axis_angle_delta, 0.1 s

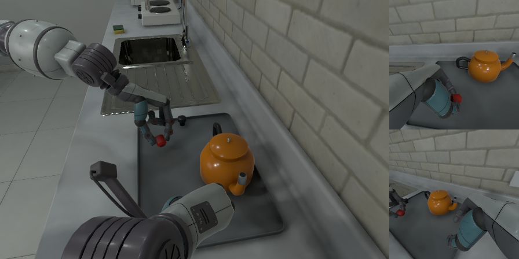R 786 16 110, -9 52 -85, 99 17 0, 23, tips 21 28 153, 22 88 154, 9 54 93. L 772 313 59, 6 -42 -91, -95 -30 8, 10, tips 21 -37 153, 23 -79 154, 9 -56 78. Camera 729 -252 520, 20 76 -62, 96 -26 -1

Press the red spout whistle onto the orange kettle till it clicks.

right gripper: 2.3; thumb: 0.0 0.0 0.0; index: 0.0 -0.1 0.0; middle: 0.0 0.0 0.0
left position: 0.3 -1.2 -0.5; rotation: -0.90 -0.38 -0.22 9.2; gripper: 0.0; thumb: 0.2 -2.0 -0.6; index: 0.4 2.0 -0.7; middle: 0.0 0.0 0.0
